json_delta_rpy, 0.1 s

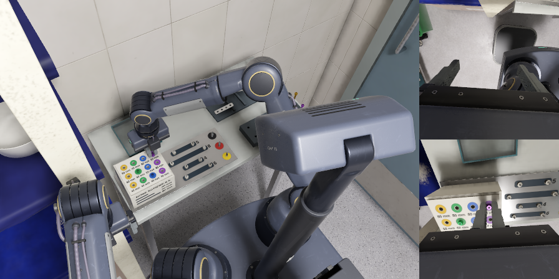R 445 96 966, 0 0 -100, 1 -100 0, 9. L 191 313 1123, 0 0 -100, 0 -100 0, 110. Base. Camera -126 276 1944, 45 -31 -84, -52 -85 4

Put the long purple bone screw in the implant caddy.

{"right": {"grip": 0.18}}
